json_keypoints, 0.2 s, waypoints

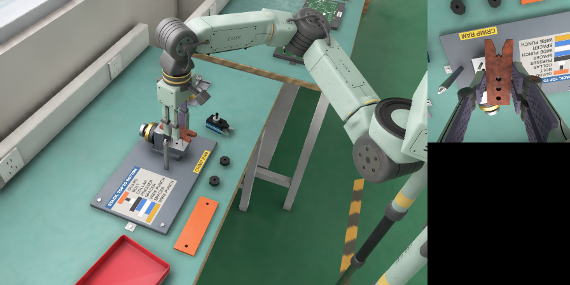R 708 97 160, 0 0 -100, 7 100 0, 33. Base. Camera 344 685 806, 28 -64 -71, -89 -46 6
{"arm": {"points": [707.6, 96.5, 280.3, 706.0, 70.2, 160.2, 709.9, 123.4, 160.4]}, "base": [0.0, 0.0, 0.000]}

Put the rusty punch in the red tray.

{"arm": {"points": [693.6, 162.7, 278.7, 685.4, 141.3, 158.6, 702.5, 185.6, 158.8]}}
